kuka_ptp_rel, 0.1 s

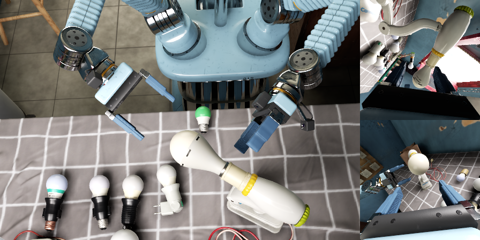R joints -10 14 -13 65 43 66 130, 607 -181 986, 57 74 -37, 69 -67 -28, 94. L joints 18 24 49 90 35 4 -138, 663 16 940, 77 -64 -8, 31 25 92, 70. Torso joints 231. Camera 974 -71 1731, -43 -7 -90, 1 100 -8

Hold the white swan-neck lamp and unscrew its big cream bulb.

R: PTP_REL {A1 1.28, A2 1.61, A3 0.21, A4 -1.44, A5 4.00, A6 0.84, A7 4.28}
L: PTP_REL {A1 1.51, A2 5.48, A3 5.59, A4 1.25, A5 -8.14, A6 -7.51, A7 -1.25}
